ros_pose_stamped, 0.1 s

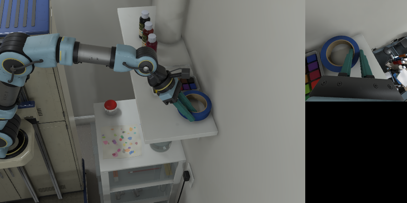R 811 -308 24, 60 -33 -73, -47 -88 0, 20. Camera 512 -909 860, 17 62 -77, 98 -19 6
pose: {position: {x: 0.8113, y: -0.3085, z: 0.0242}, orientation: {x: 0.901, y: -0.227, z: 0.358, w: 0.092}}
gripper: {position: 0.0199}

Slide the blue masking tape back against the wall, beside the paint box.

pose: {position: {x: 0.8156, y: -0.3058, z: 0.0195}, orientation: {x: 0.902, y: -0.223, z: 0.358, w: 0.091}}
gripper: {position: 0.0003}
